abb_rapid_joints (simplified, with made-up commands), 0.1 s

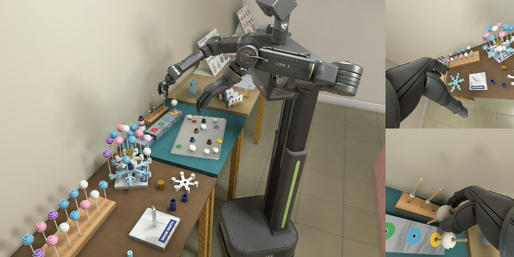R joints 56 62 -79 89 35 -71 98, 533 -439 165, 0 0 -100, 55 -83 0, 31, tips 12 18 104, 20 62 105, 5 62 105, -9 36 47, -19 35 43. L joints 18 114 1 118 103 -64 29, 427 375 532, 0 0 -100, -100 0 0, 81, tips 13 10 103, 18 -89 104, 3 -90 105, -11 -90 102, -24 -88 86. Torso joints 893. Base. Camera 656 1268 1058, -15 -82 -56, -99 17 0
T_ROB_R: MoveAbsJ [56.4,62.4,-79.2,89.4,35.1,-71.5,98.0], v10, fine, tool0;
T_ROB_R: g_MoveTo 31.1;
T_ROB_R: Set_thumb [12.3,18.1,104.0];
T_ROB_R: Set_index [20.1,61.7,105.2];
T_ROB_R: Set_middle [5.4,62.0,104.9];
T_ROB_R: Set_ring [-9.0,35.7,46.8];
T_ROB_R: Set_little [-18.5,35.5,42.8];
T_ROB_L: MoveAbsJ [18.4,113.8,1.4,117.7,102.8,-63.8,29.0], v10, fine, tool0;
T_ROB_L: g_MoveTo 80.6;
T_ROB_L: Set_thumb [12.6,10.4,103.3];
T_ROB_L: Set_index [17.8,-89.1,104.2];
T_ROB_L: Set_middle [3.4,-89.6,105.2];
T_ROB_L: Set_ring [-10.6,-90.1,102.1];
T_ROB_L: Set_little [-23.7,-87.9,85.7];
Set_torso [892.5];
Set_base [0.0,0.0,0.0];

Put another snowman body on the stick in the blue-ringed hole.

T_ROB_R: MoveAbsJ [59.4,59.4,-84.1,93.0,36.1,-81.2,111.2], v200, fine, tool0;
T_ROB_R: g_MoveTo 16.5;
T_ROB_R: Set_thumb [14.2,35.9,100.1];
T_ROB_R: Set_index [18.9,51.4,103.2];
T_ROB_R: Set_middle [5.2,53.6,102.6];
T_ROB_R: Set_ring [-9.1,35.8,46.4];
T_ROB_R: Set_little [-18.2,35.5,43.0];
T_ROB_L: MoveAbsJ [18.5,113.7,1.3,117.8,102.7,-63.8,29.1], v10, fine, tool0;
